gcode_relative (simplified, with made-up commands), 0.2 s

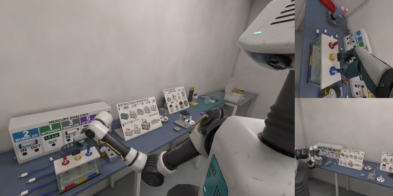R 576 -314 185, 11 -29 -95, 97 23 5, 18, tips 11 31 123, 24 65 125, 6 64 126, -10 41 66, -21 40 59. Base. Camera 176 214 685, 15 -93 -33, -98 -18 7

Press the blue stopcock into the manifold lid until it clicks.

G91 G1 X-0.5 Y0.9 Z-3.2 A0.0 B0.0 C0.0 S26.2
M100 (thumb) 0.9 -0.1 0.0
